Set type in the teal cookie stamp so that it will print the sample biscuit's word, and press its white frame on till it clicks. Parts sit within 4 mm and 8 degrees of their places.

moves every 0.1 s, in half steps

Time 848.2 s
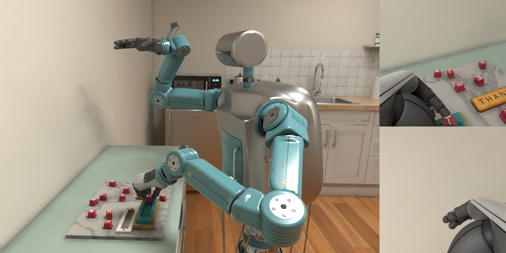C513 R444491541454511412411495546096t515488623i521606624m504606625e467546608 L468606470499584554600500501005t515467624i516439625m507455563e548583398

L500510502
hold
hold
hold
Lt501495499i501505499
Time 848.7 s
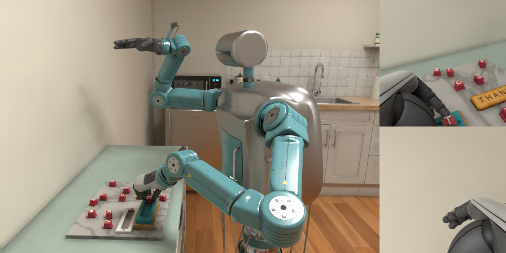C513 R444491541454511412411495546096t515488623i521606624m504606625e467546608 L468607470499584554600500501005t515467624i516439625m507455563e549584399

L500498500t501500500i500501500
L500496500t500501500i500499500
Lt500502500i500499500
L500498500t500502500i500498500
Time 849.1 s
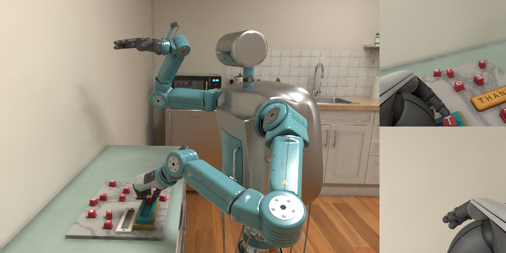C513 R444491541454511412411495546096t515488623i521606624m504606625e467546608 L468606470499584554600500501008t516469624i516438625m507455563e548583399

Lt500502500i500497500
Lt500503500i500496500
Lt500504500m500501505
Li499497500m500502507
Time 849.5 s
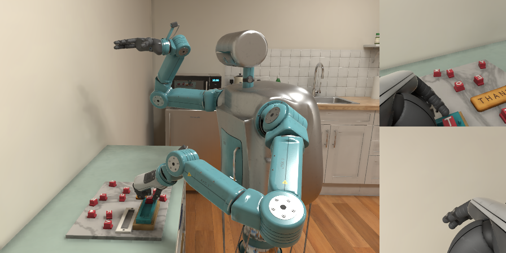C513 R444491541454511412411495546096t515488623i521606624m504606625e467546608 L468606470499584554600500501013t516472624i516434625m507455563e548583399

Rm500499500 Lm500501508
Ri498500500m500485500 Lm500500506
Ri496500500m500453485 Lm500500505
Ri495500500m501444465 Lm500500502
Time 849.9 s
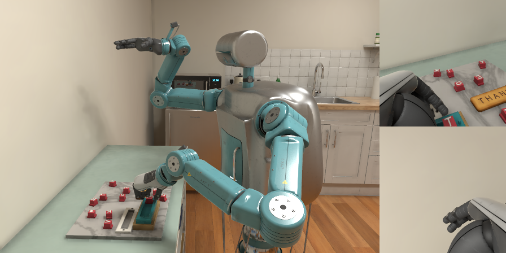C513 R444491541454511412411495546093t515488623i519606624m504588624e467546608 L468606470499584554600500501015t516474624i515432625m507457572e548583399

Rm502456453 Lm500500502
Ri498500500m502481463 Lt500501500
hold
hold
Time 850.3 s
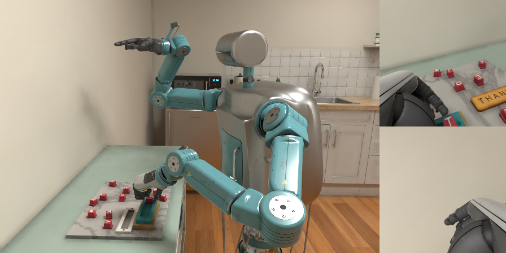C513 R444491541454511412411495546072t515488623i516605624m506544576e467546608 L468606470499584554600500501015t515474624i515432625m507457574e548583399

hold
R501522494505490497500t500505501i499494501m500500499 L498472491500494500500t500506500i500494500
R505548487510476494500t500511501i499489501 L497446477500486498500t500509500i500491500
R509578479516462493500t500512501i500489501 L492440451502470498500
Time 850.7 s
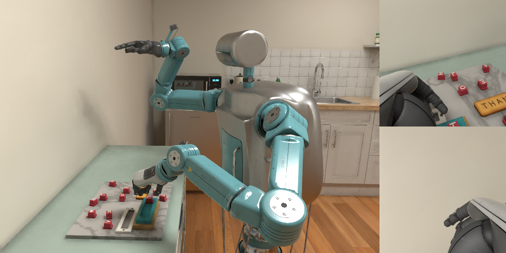C513 R444496539461515409408496539064t515493624i515599625m506544575e468551609 L468601468497584554600500506022t515479624i515427625m507457574e548581398

R510598472522452495500t500513500i500488500 L489450428504452501500
R512608466524446495500t500512500i500487500 L488460413504442501500
R512610466526444495500t500513500i500487500 L486466413504442501500e524472483
R512610466525446497500t500503500i500498500 L488472426502454500500
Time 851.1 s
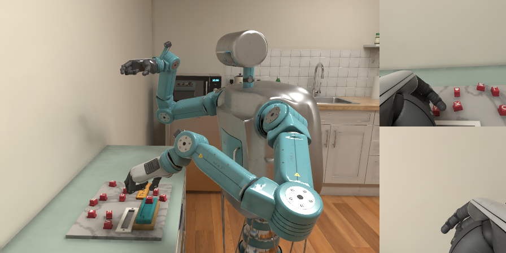C513 R448518532497532405400496502040t515508624i515583625m506544574e474568614 L465592451476582552591499542029t515484624i515423625m507457574e553575393

R512610464526446502500t500512500i500490500m500500498 L488478442500470500500
R512610462526446504500t500501500i500498500m500499500 L493488468500484500500
R512610462525446506500t500504500i500495500 L497496487
R512610462525446509500t500502500i500496500m500500501
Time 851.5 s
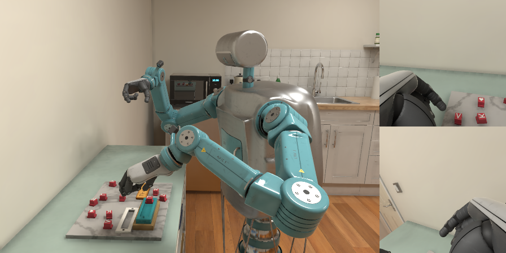C513 R452542525531549418407497463032t515514624i515578625m506543574e478579613 L463588443469582548584499555029t515484624i515423625m507457574e555573392

R515610460524446511500t501516498i502483497m500500498
R515610460522446513500t500501500i500501500m500501500
R515610460521446515500t500499500i500505500
R517610459518446518500m500500501
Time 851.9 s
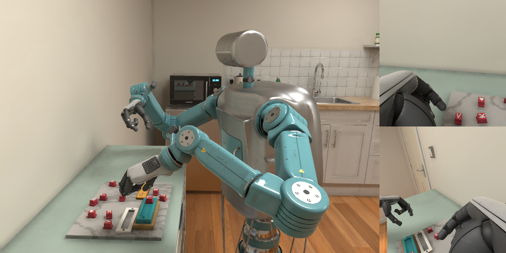C513 R456566518553564444429498430025t516519624i516574625m506544574e478585606 L463588443469582548584500555029t515484624i515423625m507457574e555573392

R519610459518446520500
R519612459516446522500t500499500
R517610461513446523500
R516600463509452523500
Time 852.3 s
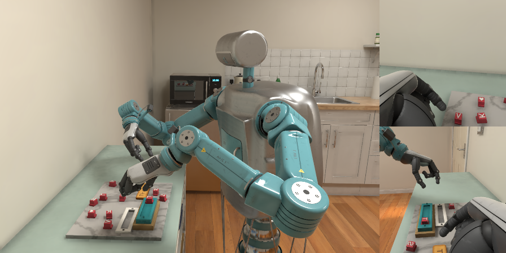C513 R460590510559576475462499408029t515517624i515578625m506543574e477589596 L463589443469582548584500555029t515484624i515423625m507457574e555573392

R517584469508458520500
R513562478505470515500
R507542485502480511500
R504520493
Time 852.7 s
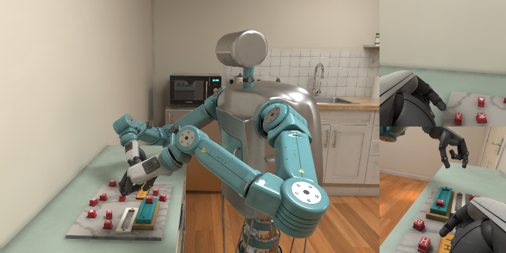C513 R463604506554583491485500401029t515517624i515578625m506543574e477591588 L463588443469582548584500555029t515484624i515423625m507457574e555573392

R500506498502498502500
R500500500
R500500500500500500500
hold
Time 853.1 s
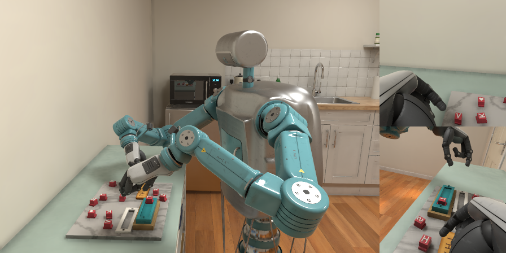C513 R463605506554584492486500401029t515517624i515578625m506543574e477591588 L463588443469582548584500555029t515484624i515423625m507457574e555573392

hold
R514502481t500505500i500496500
R529508463
R533520460t500505500i500496500
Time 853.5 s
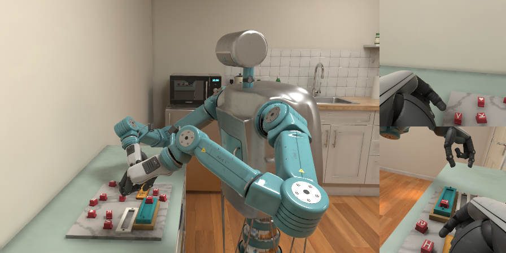C513 R466606502554584492486500401024t515520624i516575625m506543574e477592586 L463589443469582548584500555029t515484624i515423625m507457574e555573392

R527528471t500504500i500496500
R514530483t500504500i500496500
R506528493
R500516500t500504500i500496500
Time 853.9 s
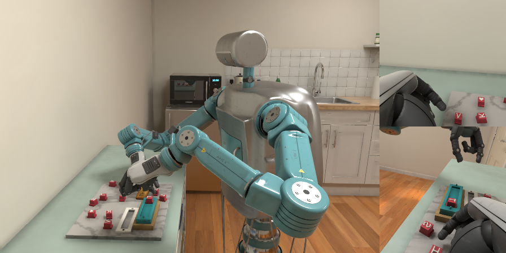C513 R469612498554584492486500401018t516524624i516571625m506543574e479595584 L463589443469582548584500555029t515484624i515423625m507457574e555573392

R500506502t499504500
Rt499504500i499497500
Rt500504500i500496500
Rt500504500
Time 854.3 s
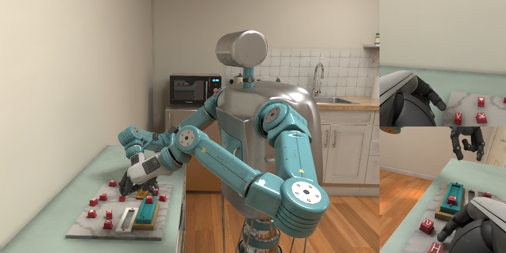C513 R469612498554584492486500401012t515528624i515567625m506543574e479595584 L463588443469582548584500555029t515484624i515423625m507457574e555573392

Rt500504500i500496500
Rt500504500i500496500
Rt500504500i500496500
Rt500504500i500496500
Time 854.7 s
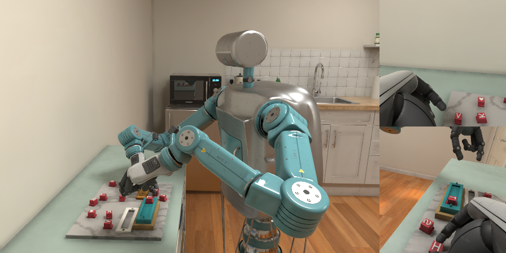C513 R469612498554584492486500401005t515533625i516563626m506543574e479595584 L463589443469582548584500555029t515484624i515423625m507457574e555573392

Rt500502499i500498499
Rt501506498i501494498m500500498
Rt501510496i502490496m500500497
Rt501511496i502489497
R500486498500502500500i501490497m500500497
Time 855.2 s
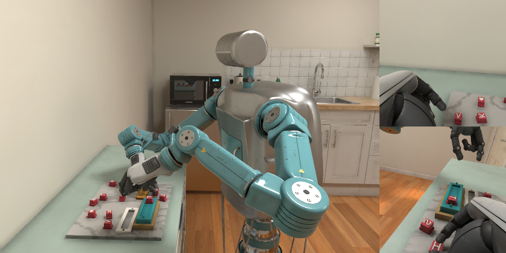C513 R469612498554584492486500401004t515534624i516562625m506543571e479595584 L463589443469582548584500555029t515484624i515423625m507457574e555573392

R500460498500504500500m500500497
R499444496500514500500t501510497m500500497
R500444490500530500500m500500497
R500456480500546500500
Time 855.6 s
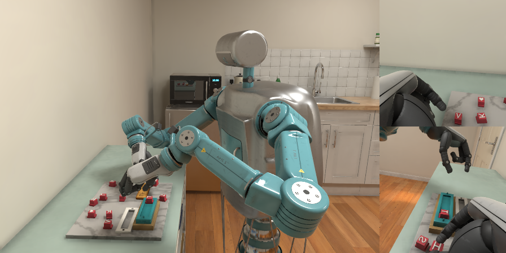C513 R469602496552584484471500404004t515534624i515562625m506544568e478593585 L463588443469582548584500555029t515484624i515423625m507457574e555573392

R501472469500554500500m500500497
R502484464498558500500e518520494
R503492460498560500500m500500497e520526482
R502496462500560500500e520524474
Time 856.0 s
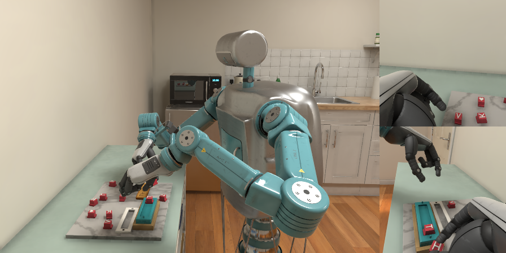C513 R469599487541584464434500425004t515534624i515562625m507544565e481597584 L463589443469582548584499555029t515484624i515423625m507457574e555573392

R502498462500558500500
R502498462500560500500m500501498
R505498460500560500500e504504452
R503498458500560500500e503498441
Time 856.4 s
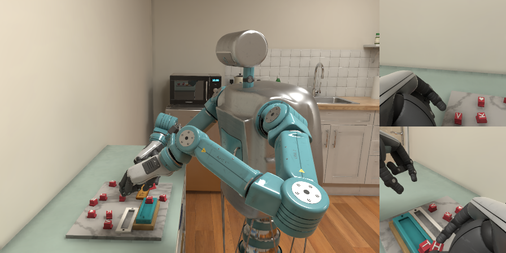C513 R469598479523584450409500459004t515534624i515562625m507545563e484600575 L463589443469582548584499555029t515484624i515423625m507457574e555573392

R502498455500560502500e512500425
R502504453500558500500e522502417
R502512451500552500500e515490423
R502524462500540500500e501482449
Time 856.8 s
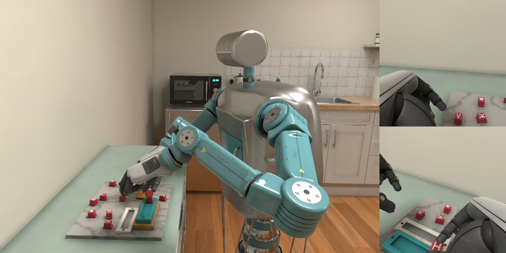C513 R469600469502584445400500497004t515534624i515562625m507545562e486599559 L463588443469582548584500555029t515484624i515423625m507457574e555573392

R500532480500522502500e489484483 L500500500
R499528494500510500500e489490502
hold
R500504500500500500500
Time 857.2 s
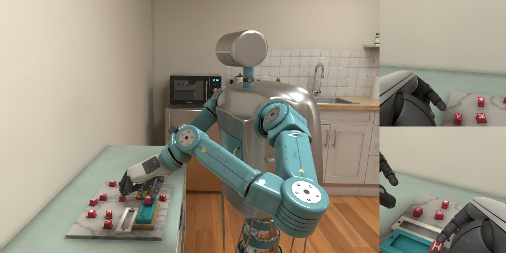C513 R468604467498584445400500504004t515534624i515562625m507545562e485597557 L463588443469582548584500555029t515484624i515423625m507457574e555573392

hold
hold
R501502504
R501504506
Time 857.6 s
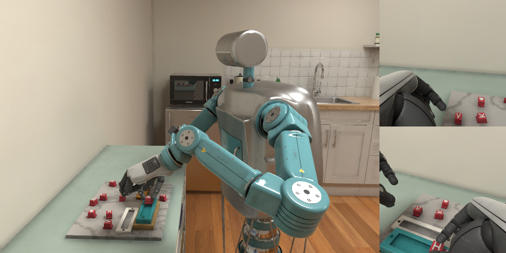C513 R469604468498584445400500504004t515534624i515562625m507545562e485597558 L463588443469582548584500555029t515484624i515423625m507457574e555573392

R499506504
R500508502
R500510500
R500508502
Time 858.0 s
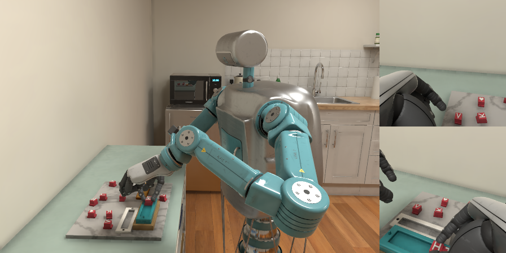C513 R468606468498584445400500504004t515534624i515562625m507545562e485598559 L463588443469582548584500555029t515484624i515423625m507457574e555573392

R500506502
hold
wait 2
Rt500505499i501495499
R500498500t499500500i500499500
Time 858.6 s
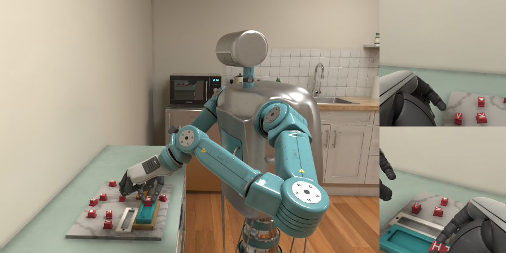C513 R468607468498584445400500504005t515534624i515562625m507545562e485598559 L463588443469582548584500555029t515484624i515423625m507457574e555573392

R500496500t500499500i500501500
Rt500499500i500502500
Rt500498500i500502500
Rt500497500i500503500
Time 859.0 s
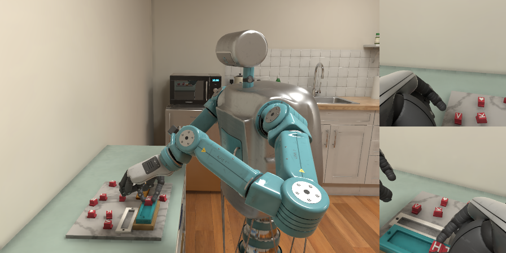C513 R468606468498584445400500504008t515532624i515565625m507545562e485598559 L463588443469582548584500555029t515484624i515423625m507457574e555573392

Ri500503500
Rt500496500i500502500m500499505
Rt500496500m500498507
R497486505500498500500t500493500i500504500m500499509
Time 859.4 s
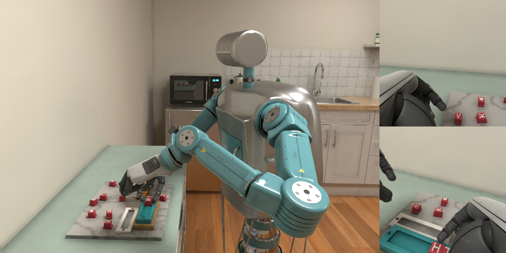C513 R468606468498584445400500504012t515528624i515567625m507543566e485598559 L463588443469582548584500555029t515484624i515423625m507457574e555573392

R488462516500494500500t500489500i500510500m500498504
R468458536500484500500m500500502
R446478560500468500500m500501503e462482588
R434498576500454500500e464482625
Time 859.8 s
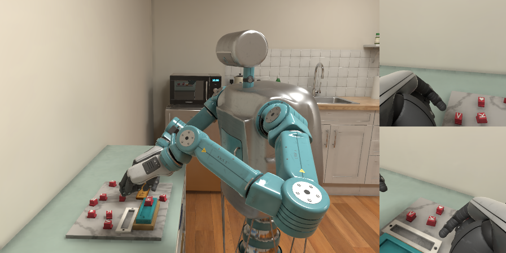C513 R463600475504584446400500492027t515518624i515577625m507543571e480595568 L463588443469582548584500555029t515484624i515423625m507457574e555573392

R429506581498446500500e473474633
R431508579498442498500
R432508575498442498500
R433508573498440500500
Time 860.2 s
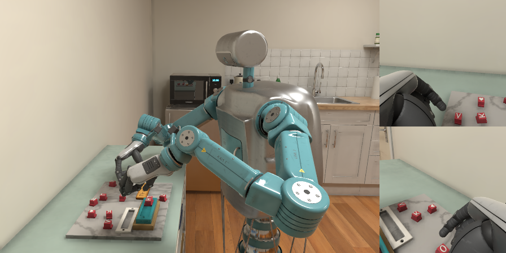C513 R449602492526584452412501453028t515517624i515577625m507544574e476589593 L463588443469582548584500555029t515484624i515423625m507457574e555573392

R433508573498440500500m500500501
R431506573498442498500
R431506573498442498500
R433508573498444500500
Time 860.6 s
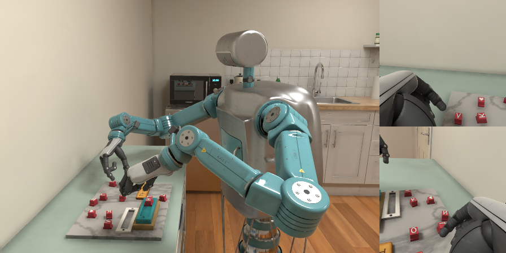C513 R436603508545583466439501421029t515517624i515577625m507544574e472581598 L463588443469582548584500555029t515484624i515423625m507457574e555573392

R435508574498448500500
R445508566498460500500
R456506552500472500500
R472506533502484500500
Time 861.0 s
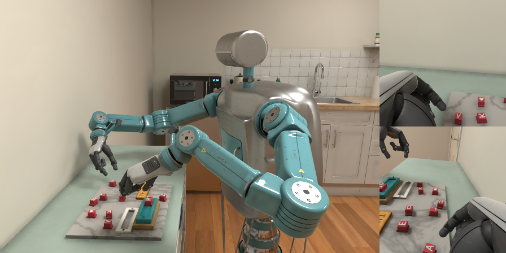C513 R424604522554582479465499407029t515517624i515577625m507544575e467573589 L463588443469582548584500555029t515484624i515423625m507457574e555573392

R488502516502492500500
hold
hold
hold
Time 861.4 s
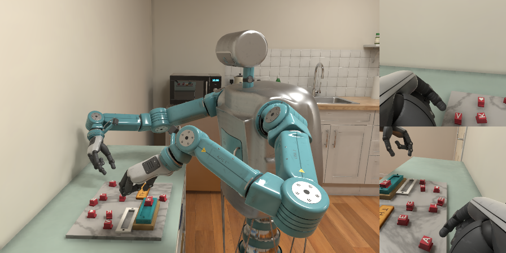C513 R423605524554582482468500405029t515517624i515577625m507544575e466571587 L463588443469582548584500555029t515484624i515423625m507457574e555573392

R511506478t501505500i500495500
R522512458
R525524452t500505500
R518530463t500504500i500496500
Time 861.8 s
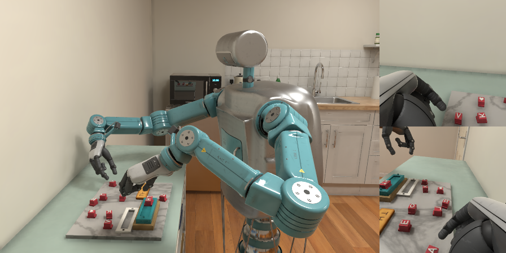C513 R427608516554582482468500405022t515521624i515572625m507544575e467574585 L463588443469582548584500555029t515484624i515423625m507457574e555573392

R511532480i500496500
R504528493t500503500i500496500
R500518500t500503500i500496500
R500506500t500503500i500496500
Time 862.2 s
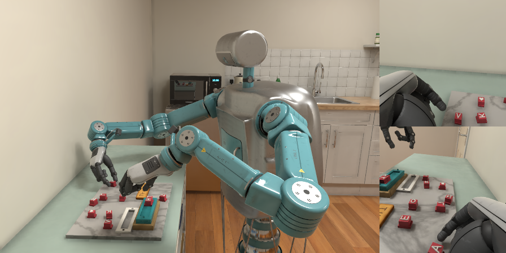C513 R427613515554582482468500405016t515525624i516568625m507544575e468577583 L463588443469582548584500555029t515484624i515423625m507457574e555573392

R500500500t500504500i500496500
Ri500496500
Rt500504500i500496500
Rt500504500i500495500
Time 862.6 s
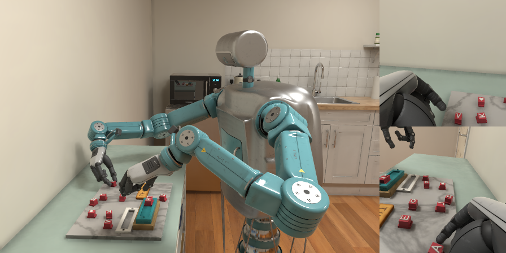C513 R428613515554582482468500405010t516529624i516563625m507544575e468577583 L463588443469582548584500555029t515484624i515423625m507457574e555573392

Ri500495500
Rt499504500i500495500
Rt499501500i500499500
Rt500503499i501496499m500500499
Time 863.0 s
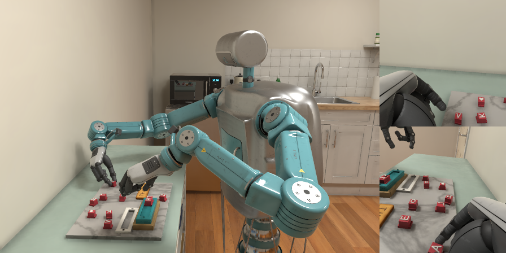C513 R428613515554582482468500405006t515530625i515560626m507544575e468577583 L463588443469582548584500555029t515484624i515423625m507457574e555573392

Rt501508498i502492497m500500497
Rt501511497i502488496
Rt501511497i501489496m500500497
R500496500500506500500t501512497m500500497
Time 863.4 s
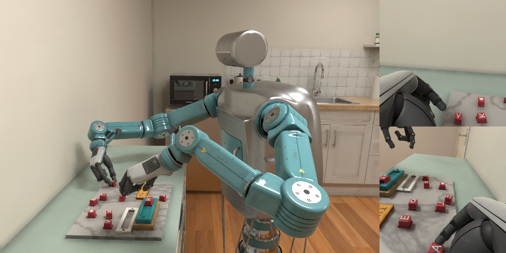C513 R428613515554582481467500405005t515531624i516559625m507544571e468577583 L463588443469582548584500555029t515484624i515423625m507457574e555573392

R500492502500518500500m500500497
R501490504500534500500m500500497
R503494505500550500500m500500497
R505496505500562500500
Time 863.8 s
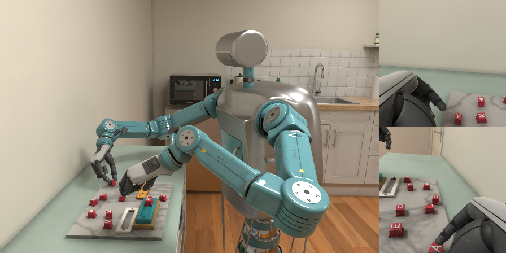C513 R427611515546583468442501418005t515532624i516559625m507544568e471581594 L463588443469582548584499555029t515484624i515423625m507457574e555573392

R507498506500564500500m500500497
R507498506498564500500
R507500504498564498500m500500497
R509500504498564498500
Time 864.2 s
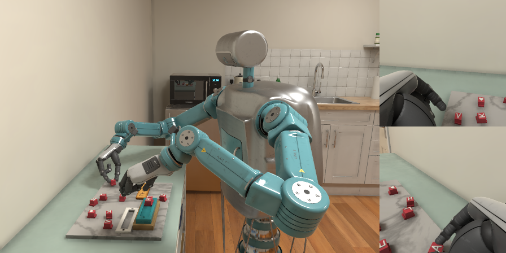C513 R428611515527582450412501453005t515532624i516559625m507544565e479585607 L463588443469582548584499555029t515484624i515423625m507457574e555573392

R510500502500564500500
R508500502500564500500m500501498
R506500501500566500500
R504500501500566500500
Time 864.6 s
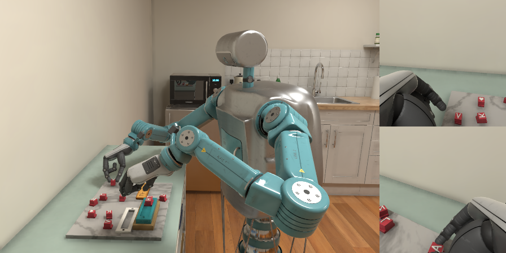C513 R429611516502582443400501497005t515532624i516559625m507545563e483591608 L463588443469582548584499555029t515484624i515423625m507457574e555573392

R504502501500566500500e508536455
R504502501500566500500
R506504499500566500500
R505504497500566500500
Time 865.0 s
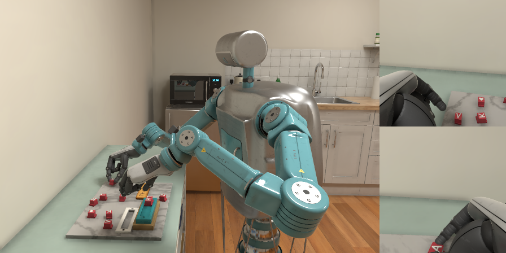C513 R429611516476581447410501543005t515532624i516559625m507545562e485599597 L463588443469582548584500555029t515484624i515423625m507457574e555573392

R505506495502564500500
R505508495502556498500e498510424
R503510497502540498500
R500508498502524498500
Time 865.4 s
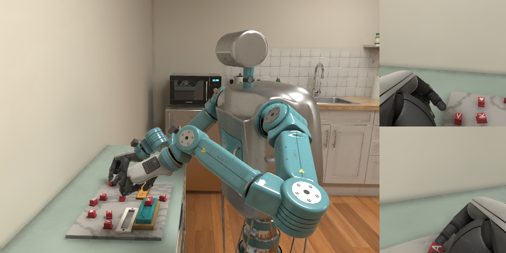C513 R429612516459582459430501571005t515532624i516559625m507545562e486602582 L463588443469582548584500555029t515484624i515423625m507457574e555573392

hold
hold
hold
Rt501506498i501495498
R500498500t501500500i500499500
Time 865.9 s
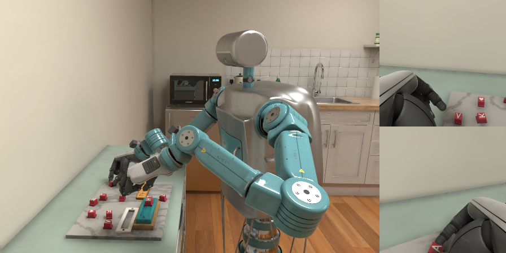C513 R429613516459582461432501573005t515532624i516559625m507545562e486602580 L463588443469582548584500555029t515484624i515423625m507457574e555573392

Rt500499500i500501500
R500498500t500498500i500501500
R500498500t500498500i500502500
Rt500497500i500503500
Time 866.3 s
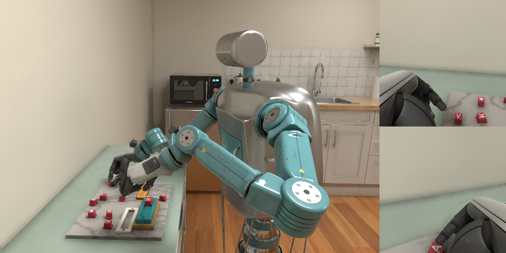C513 R429612516459582461432501573009t516529624i516561625m507545562e485602580 L463588443469582548584500555029t515484624i515423625m507457574e555573392

Rt500495500i500507500m500499504
Rt500496500
Rt500498500m499499508
Rm499499507
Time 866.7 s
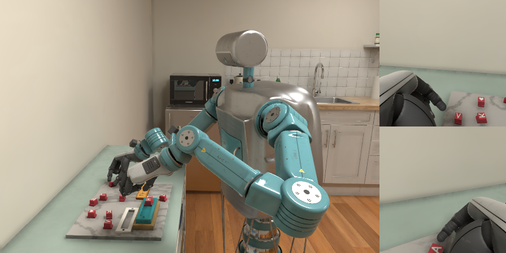C513 R429612516459582461431501573015t515525624i516568625m506544568e485602580 L463588443469582548584500555029t515484624i515423625m507457574e555573392

R500490500500498500500t500496500i500505500m500500503
R500474502500492500500t500491500i500509500m500500502
R499466504500478500500m500500502
R496470507500460500500m500500504
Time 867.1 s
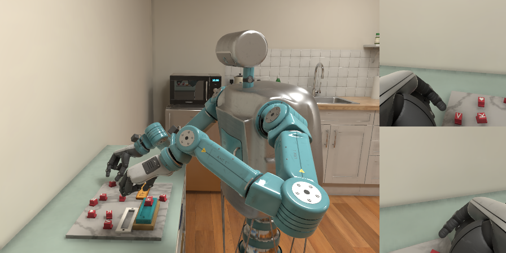C513 R429607516463582456424500565027t515518624i516576625m506543572e484600582 L463588443469582548584500555029t515484624i515423625m507457574e555573392

R494478509500446500500
R494484511500440500500e496476585
R493488513500436500500e499470590
R493490513498436500500e500466584
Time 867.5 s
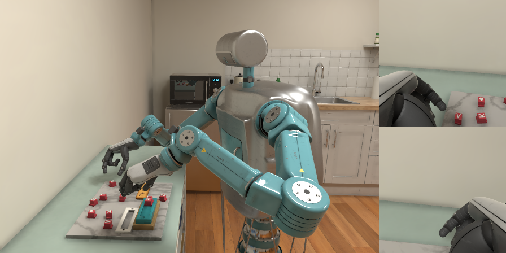C513 R429604518485583446404500526029t515516624i516577625m506544575e483596598 L463588443469582548584500555029t515484624i515423625m507457574e555573392

R493494515498436500500
R492496517498436500500
R492500517498436500500
R493502515498436500500
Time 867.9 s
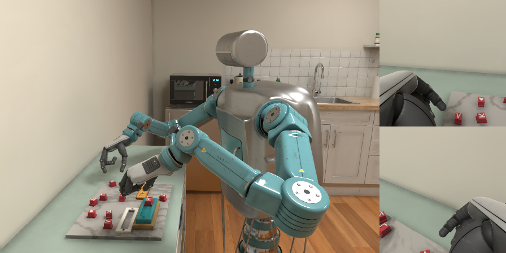C513 R428604521511582444402501481029t515516624i516577625m506544575e483588611 L463588443469582548584500555029t515484624i515423625m507457574e555573392

R491504514498436500500
R490504516498438500500
R490504516498442500500
R493504515500448502500
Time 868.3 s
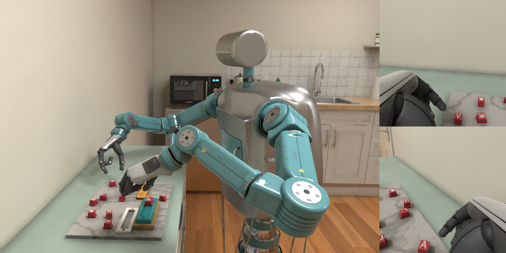C513 R427605524534582454419500441029t515516624i516577625m506544575e480583613 L463588443469582548584500555029t515484624i515423625m507457574e555573392

R495504511500462502500
hold
R500500502500496500500
hold
hold
